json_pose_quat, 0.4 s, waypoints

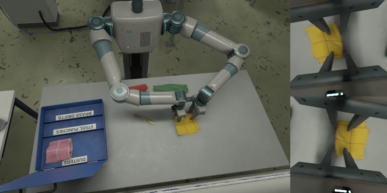R 566 225 897, 11 13 -99, 99 7 12, 40. L 560 319 897, 13 -11 -99, -99 -6 -12, 41. Base. Camera 953 -94 2045, -44 9 -89, 13 99 4
{"right": {"position": [0.566, 0.225, 0.897], "rotation": [0.003, -0.678, -0.730, -0.085], "gripper": 0.040}, "left": {"position": [0.560, 0.319, 0.897], "rotation": [0.001, -0.723, 0.685, -0.085], "gripper": 0.041}, "base": [0.000, 0.000, 0.000]}

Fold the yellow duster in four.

{"right": {"position": [0.572, 0.226, 0.894], "rotation": [0.002, -0.680, -0.728, -0.086], "gripper": 0.030}, "left": {"position": [0.567, 0.319, 0.894], "rotation": [0.004, -0.723, 0.685, -0.086], "gripper": 0.029}}
